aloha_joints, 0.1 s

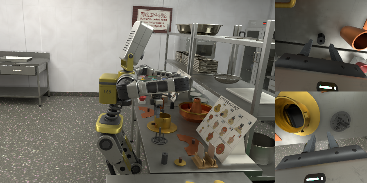R joints 103 14 -102 131 -90 76 104, 250 -10 136, 6 2 -100, 19 -98 -1, 38. L joints 78 74 -84 74 -91 83 -89, 434 524 93, 0 -1 -100, -100 -2 0, 56. Torso joints 402. Base. Camera 110 -1441 690, 0 96 -27, 100 1 5
[1.355, 1.296, -1.469, 1.290, -1.591, 1.451, -1.558, 0.51, 1.793, 0.244, -1.777, 2.279, -1.564, 1.325, 1.823, 0.35, 0.402, 0.000, 0.000, 0.000]

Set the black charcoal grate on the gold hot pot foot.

[1.355, 1.296, -1.469, 1.291, -1.591, 1.452, -1.558, 0.51, 1.808, 0.470, -1.819, 2.370, -1.546, 1.327, 1.626, 0.35, 0.401, 0.000, 0.000, 0.000]
